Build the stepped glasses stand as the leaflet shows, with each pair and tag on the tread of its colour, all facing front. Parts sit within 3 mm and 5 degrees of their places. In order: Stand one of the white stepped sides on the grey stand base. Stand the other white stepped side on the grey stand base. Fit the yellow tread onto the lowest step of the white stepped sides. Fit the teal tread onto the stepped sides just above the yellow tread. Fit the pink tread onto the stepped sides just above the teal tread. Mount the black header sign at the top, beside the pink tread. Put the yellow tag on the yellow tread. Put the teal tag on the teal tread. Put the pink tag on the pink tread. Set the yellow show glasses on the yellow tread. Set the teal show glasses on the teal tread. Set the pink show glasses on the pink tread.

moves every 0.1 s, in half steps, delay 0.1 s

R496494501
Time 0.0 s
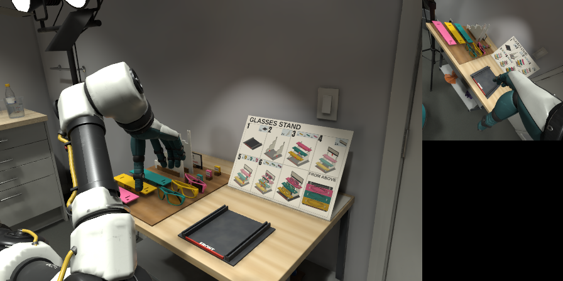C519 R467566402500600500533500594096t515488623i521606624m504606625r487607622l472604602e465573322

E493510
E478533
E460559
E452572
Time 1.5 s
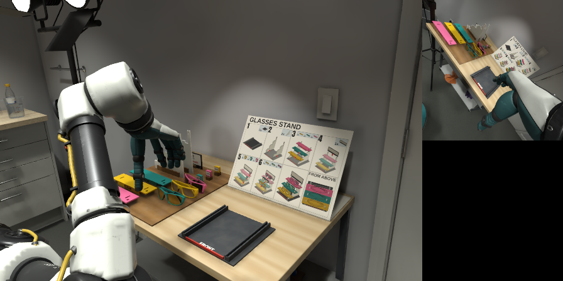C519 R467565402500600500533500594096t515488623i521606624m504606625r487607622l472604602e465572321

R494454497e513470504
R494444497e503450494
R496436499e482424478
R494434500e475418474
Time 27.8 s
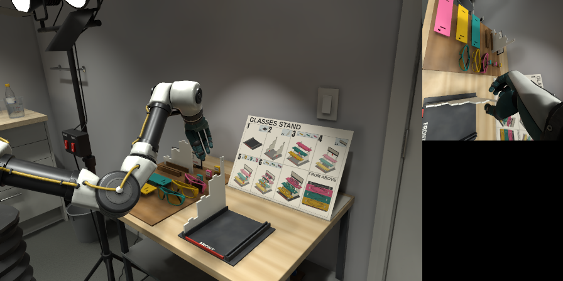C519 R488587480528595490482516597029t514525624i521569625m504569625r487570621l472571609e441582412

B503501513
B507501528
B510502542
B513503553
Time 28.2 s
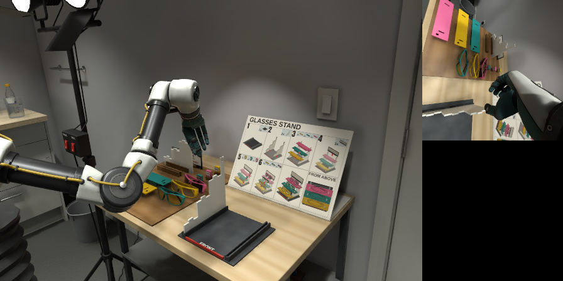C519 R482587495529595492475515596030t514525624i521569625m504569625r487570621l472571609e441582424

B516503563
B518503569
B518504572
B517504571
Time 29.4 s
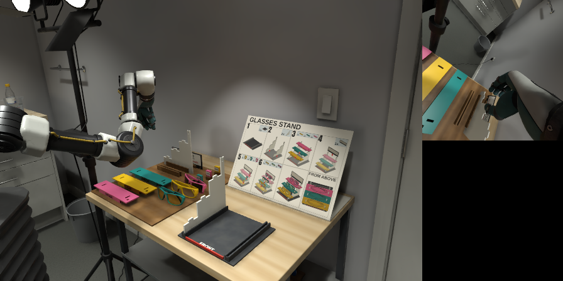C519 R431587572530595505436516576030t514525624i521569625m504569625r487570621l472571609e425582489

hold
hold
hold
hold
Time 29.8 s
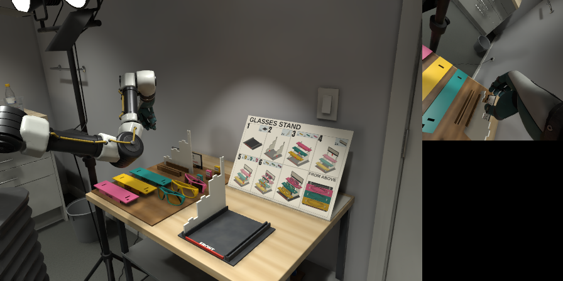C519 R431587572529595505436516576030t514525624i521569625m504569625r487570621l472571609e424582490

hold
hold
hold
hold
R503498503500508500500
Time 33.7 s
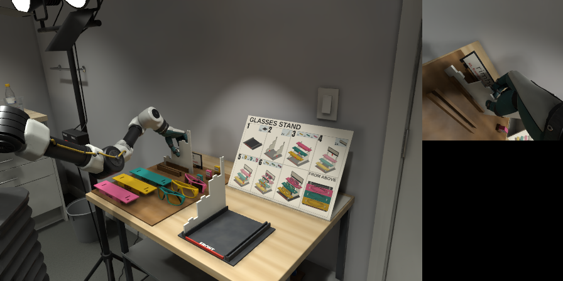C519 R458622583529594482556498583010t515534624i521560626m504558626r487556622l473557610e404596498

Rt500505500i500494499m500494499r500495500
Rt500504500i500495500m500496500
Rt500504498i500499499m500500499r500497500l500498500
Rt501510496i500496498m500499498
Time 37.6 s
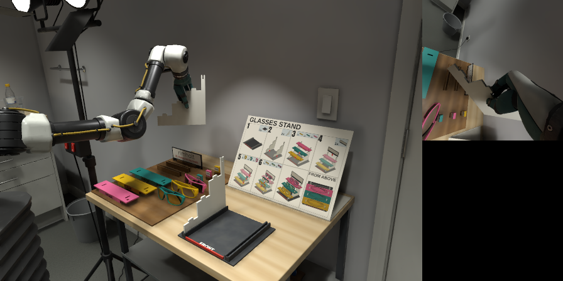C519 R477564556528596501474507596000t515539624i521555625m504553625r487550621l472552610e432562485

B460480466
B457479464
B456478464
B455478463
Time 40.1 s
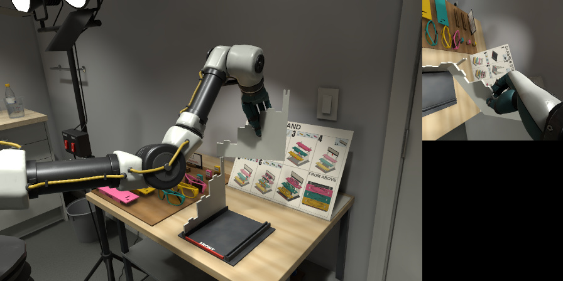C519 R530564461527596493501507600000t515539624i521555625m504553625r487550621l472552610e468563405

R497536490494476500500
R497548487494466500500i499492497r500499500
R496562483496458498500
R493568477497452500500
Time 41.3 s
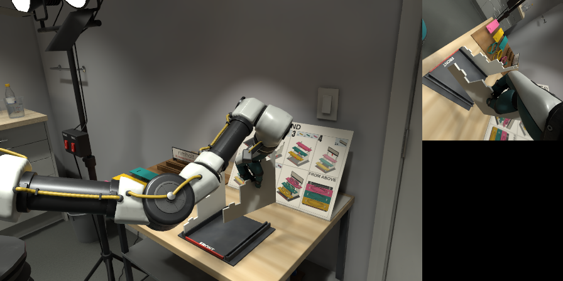C519 R526603450524595521423506563000t515539624i520555625m504553625r487550622l472552610e474573379

R487552482510476502500
R490544488506486500500
R493524495
R495506497
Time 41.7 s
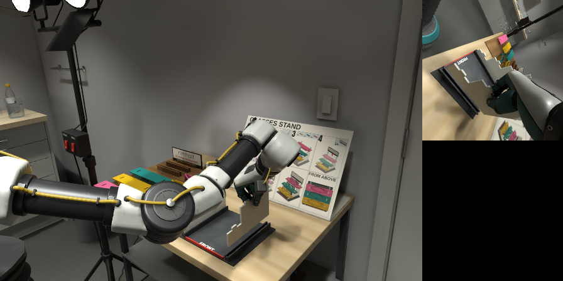C519 R524614448520593530414502551000t515539624i520555625m504553625r487550622l472552610e474575376

hold
R495494497
hold
hold
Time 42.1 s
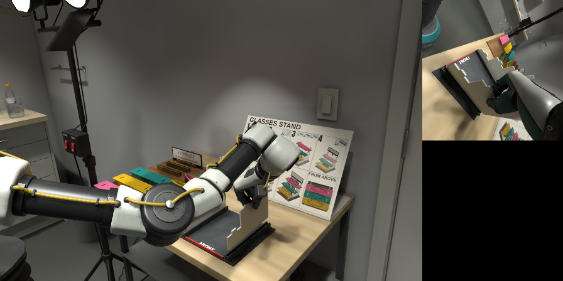C519 R524614448520593530414502551000t515539624i520555625m504553625r487550622l472551610e474575376

hold
hold
R495494497
hold
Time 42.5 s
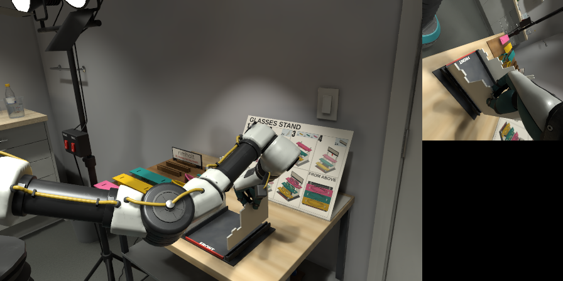C519 R524614448520593530414502551000t515539624i520555625m504553625r487550622l472551610e474575376

hold
hold
R495504497503500500500
R495514497504500499500
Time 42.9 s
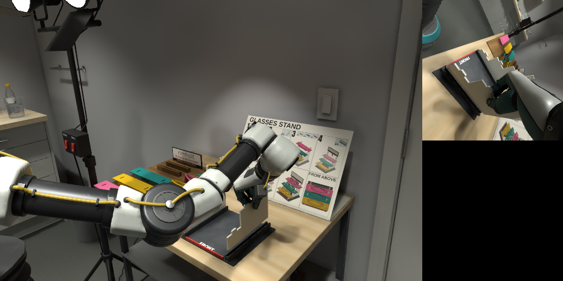C519 R524615448520593530414502551000t515539624i520555625m504553625r487550622l472551610e474575376

R497516497
R497512497
R496510498
R495508497
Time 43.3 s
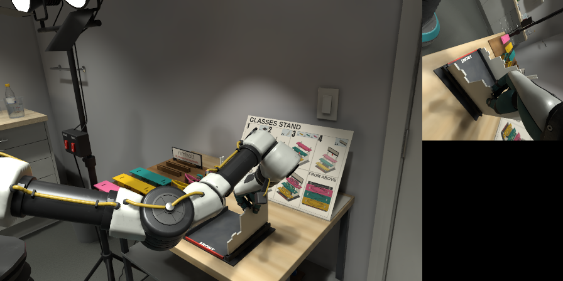C519 R524618448520593531414501551000t515539624i520555625m504553625r487550622l472551610e473576375

R495504497
hold
R496496498
hold
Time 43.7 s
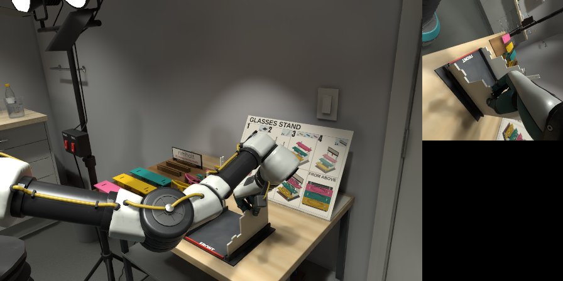C519 R524620448520593531414501551000t515539624i520555625m504553625r487550622l472551610e473576375

hold
R492496494t498512496r501498499
R489498491503500500500
R494500492501500502500
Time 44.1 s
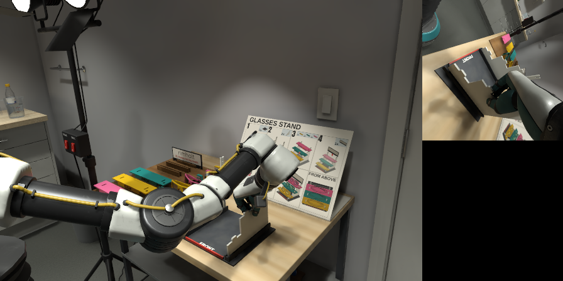C519 R523620447520593532414501551000t515539624i520555625m504553625r488550622l472552610e474576373

R499504498498500504500
R500510503495500504500
R500510503495500504500
R497504500
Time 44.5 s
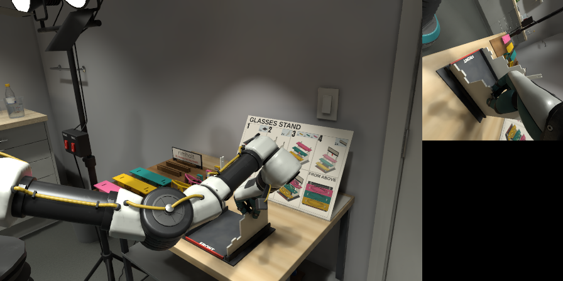C519 R524622447518594530414500551000t515539624i520555625m504553625r488550621l472551610e473577377

hold
hold
hold
Rt500513496i500493498
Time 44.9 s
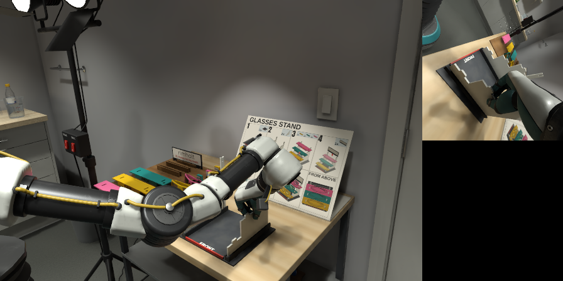C519 R524623448517594530414500551000t514538624i520555625m504553625r488550621l472551610e472577379

hold
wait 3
Rt501512495
R495498497t500506498i500497499m500499499r500499500
Rt500499500i500501500m500501500r500501500
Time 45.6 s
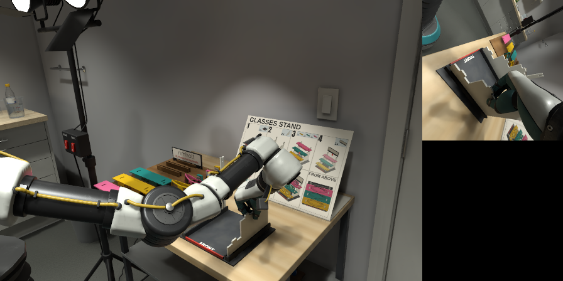C519 R524623448517594530414500551001t514538624i520555625m504553625r488550622l472551610e472577379

Rt500498500i500503500m500503500r500503500l500503500
Rt500496500i500504500m500504500r500504500l500505500
Rt500490500i500511500m500511500r500514500l500517500
Rt501492500i500507500r500511500l500514500
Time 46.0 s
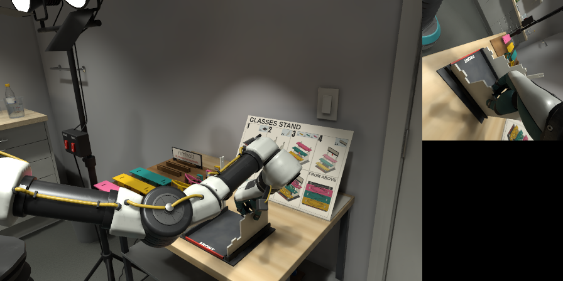C519 R524623447517594530414500551012t514533624i521561625m504559625r488557622l472559610e472578379

Rr500508500
Rr500504500
Rr500502500
hold
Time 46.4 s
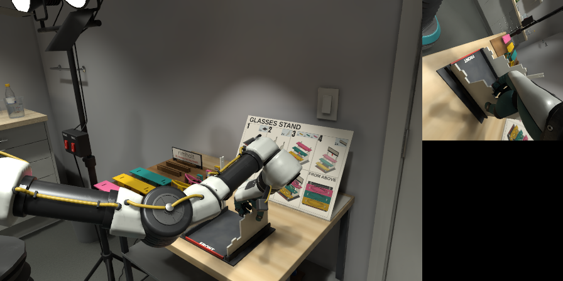C519 R523623447517594530414500551022t515528624i521565625m504565625r488566622l472568609e472578379

R495484494
R491464489
R487442479
R484426475
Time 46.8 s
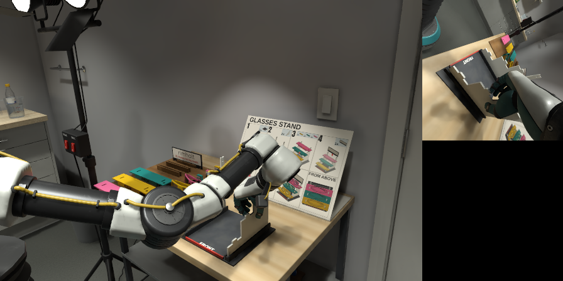C519 R523617446517594530414500551022t515528624i521565625m504565625r488566622l472568609e474575374

R479422476497504500500
R479430484493508501500
R478438493486518502500
R480446504480528501500
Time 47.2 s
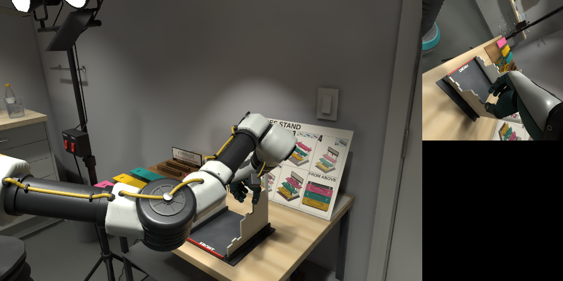C519 R519604443519595524417502556022t515528624i521565625m504565625r488566622l472568609e477567365

R479448513477536498500
R479448518480542496500
R482448518485546495500
R484446519488548495500
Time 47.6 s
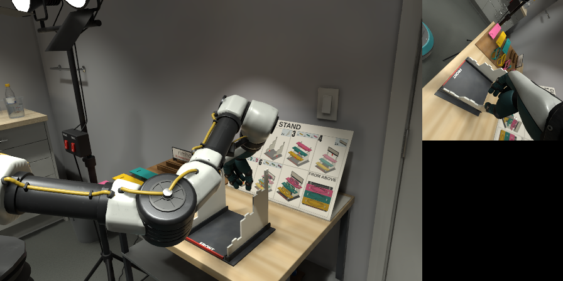C519 R516594445525597504436513576022t515528624i521565625m504565625r488566622l472568609e477566366

R484448519493546495500
R486452517499542496500
R490460513502534496500
R492470509500524497500
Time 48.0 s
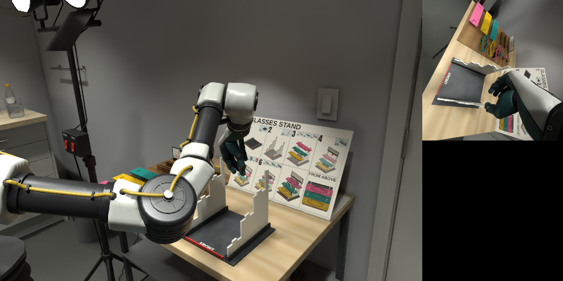C519 R514585448527596494461517591022t515528624i521565625m504565625r488566622l472568609e476568369

R494480505502514499500
R494490502502506499500
hold
hold
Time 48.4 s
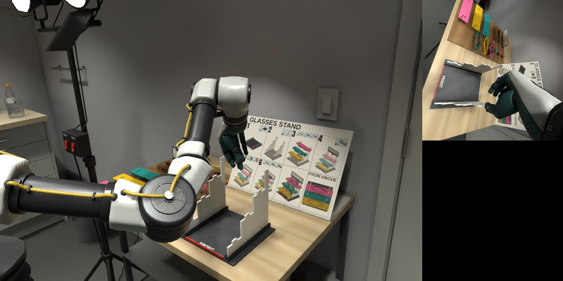C519 R514583449527596492468517593022t515528624i521565625m504565625r488566622l472568609e476568370

hold
hold
hold
R499498498
hold
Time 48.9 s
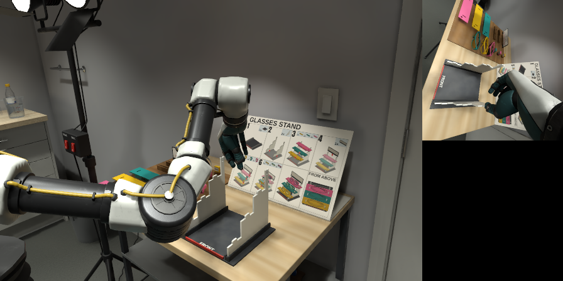C519 R514583449528596492468517593022t515528624i521565625m504565625r488566622l472568609e476568370

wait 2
Ri500501500
Rt500495501i501507502m500503501r500499499
Rt499483502i502518502m500514502r501487491l501495499
Rt500472501i502530500m501528502r502475472l506477485
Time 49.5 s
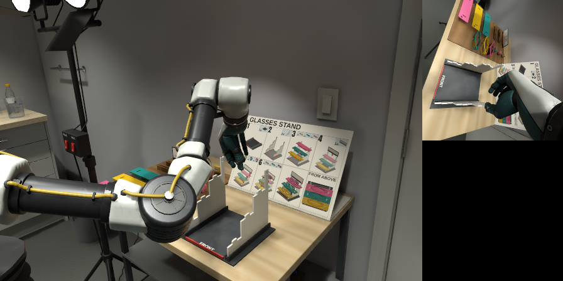C519 R514583449527596492468517593029t515525625i521570627m504568626r488564621l472568609e476568370

Rt501470499i502529498m502534500r502478457l508470465
Rt501476497m502526498r501491461l504481456
Rt500487497i501510497r501499476
Rl499502487
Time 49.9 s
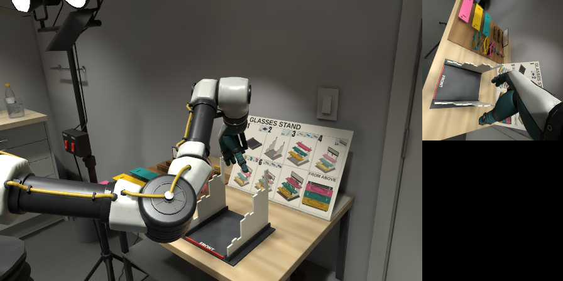C519 R514583449527596492468517593096t516491624i523603625m506604626r490540573l479538567e476568370

Rr500500496
Ri500503499l500500498 B501501501
B505506506
B512515515
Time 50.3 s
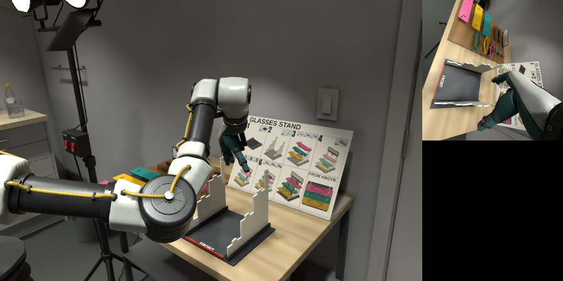C519 R514583450527596493467517593096t515488623i523603625m506606626r490540567l478539560e475568372

B520525524
R490496510497500500500 B527534533
B532541540
R496498505 B536546546
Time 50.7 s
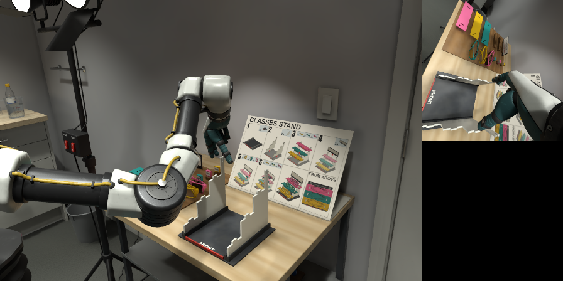C519 R496583475528596495460517590096t515488623i523604625m506606626r490540567l478539560e463569399

B537549547
B538550549
B537548547
B533543543
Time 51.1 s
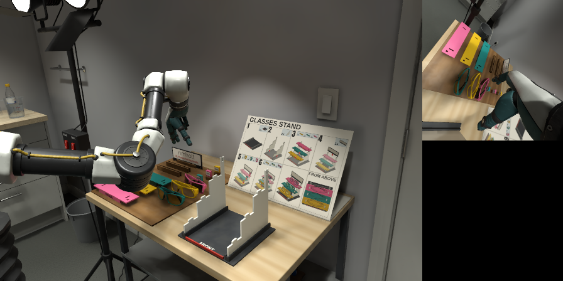C519 R461583516528596498447518583096t515488623i523604625m506607626r490540567l478539560e440569435

B529538537
B523529529
B517520520
B508509510
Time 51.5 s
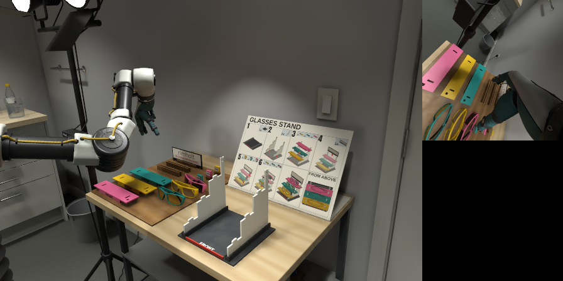C519 R432583542529596501439518577096t515488623i523604625m506607626r490540567l478539560e422568456

hold
hold
hold
hold
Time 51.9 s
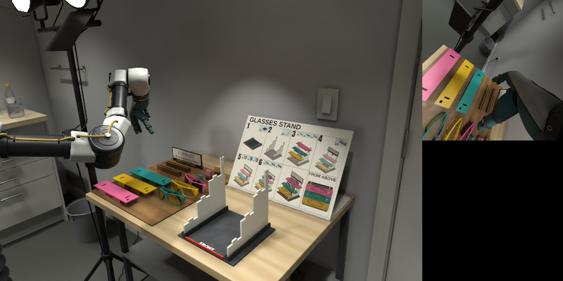C519 R432583543528596501438517577096t515488623i523604625m506607626r490540567l478539560e422568457

hold
hold
hold
hold
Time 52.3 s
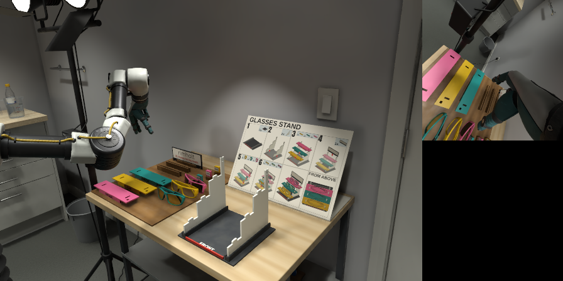C519 R430583544528596501438517576096t515488623i523604625m506607626r490540567l478539560e421569457

R499496496
hold
hold
hold
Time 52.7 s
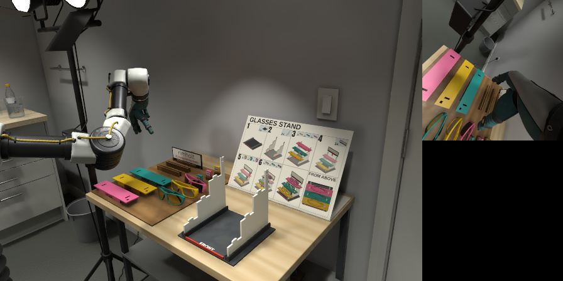C519 R430583543528596501438517577096t515488623i523604625m506607626r490540567l478539560e421569457

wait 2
Rt500502501i500499501m500499500
R497504497498508501500t500508502i500495501m500495500
R495514498497516499500t500514501i500490500m500489499
R491526499496526500500t500513501i500488500m500489500
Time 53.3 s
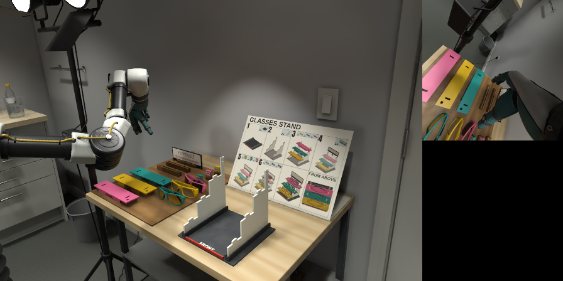C519 R430584543528596499442518579089t515495624i523597626m506601625r490540567l478539560e421570457

R490534497494534500500m500489500
R488542496494542500500m500495500
R486546497494548500500t500497499m500499500
R484546497498552501500t500499500i500497500m500496500r500500499l501500499
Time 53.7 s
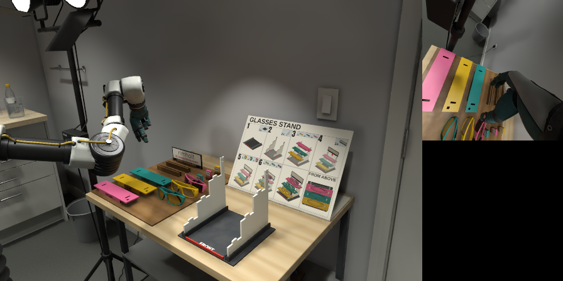C519 R428593543526596487467522592073t515503625i523590625m506591625r490540567l478539560e420575456

R482546496501552502500t500501499i500499500m500498500l501500500
R483546494503552501500t500502500i500499500l500500499
R481546494507552502500t500509500i500496500m500496500r500501498l500501498
R481544494509552501500t500501500i500501500m501500500r500501500l500501500
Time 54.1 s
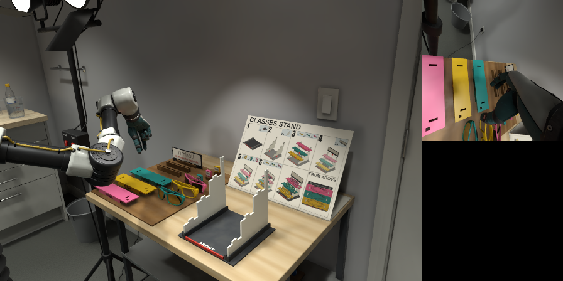C519 R425603542519596480502520598067t515506625i523587625m506588625r490540565l479539559e418581453

R481544494511550502500m500501500r500500501l500500501
R481540494516548503500
R480538493518548504500m500501500
R479536491521548505500
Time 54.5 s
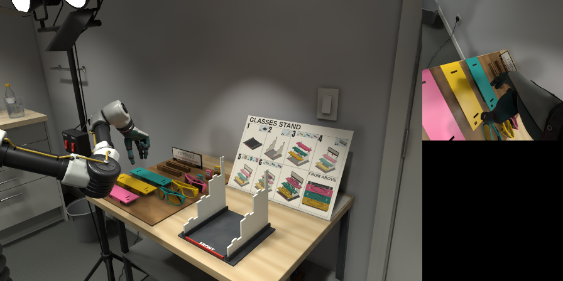C519 R421612541511598485535510593069t515505625i523589625m506589625r490540566l478539560e416588449

R479536491522546507500
R479532491522542507500
R481530490521536505500
R486526492517526504500
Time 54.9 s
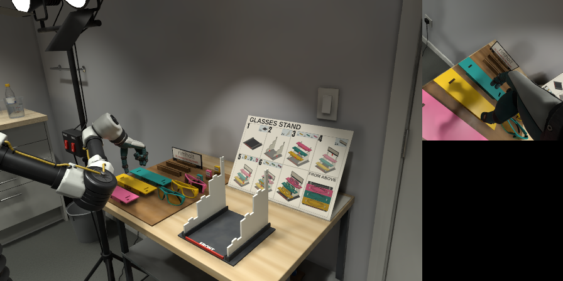C519 R417620540504600498561499580069t515505625i523589625m506589625r490540566l478539560e413595444

R490520495512518504500
R495510498507510502500
hold
R497498499
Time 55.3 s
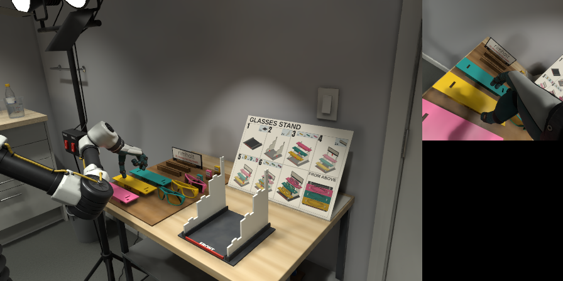C519 R416623540503600504567495574069t515505625i523589625m506589625r490540566l478539560e411599442

hold
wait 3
R498496501
hold
hold
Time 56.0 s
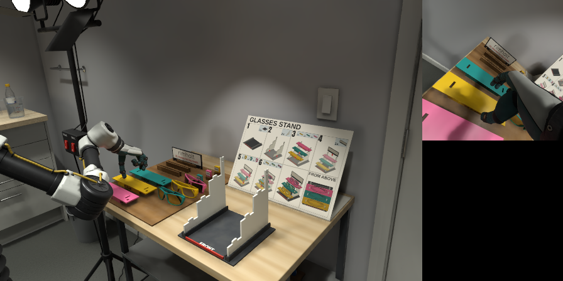C519 R416623540503600504567495574069t515505625i523589625m506589625r490540566l478539560e411599442

hold
R498512501
R499530503m500499500
R499544503m500499500
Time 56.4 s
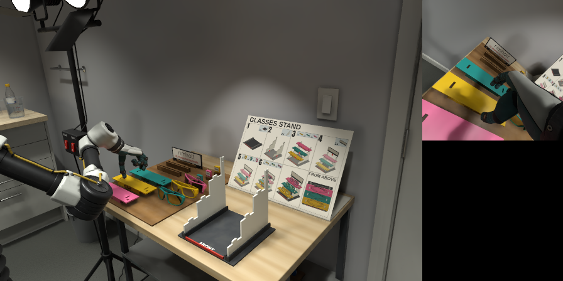C519 R416624540503600504567495574069t515505625i523589625m506589625r490540566l478539560e410600443

R501546502t500504500i500496500m500495500
R500544500m500495500
R500538500i500496500m500495500
R497522499t500503500i500496500m500495500
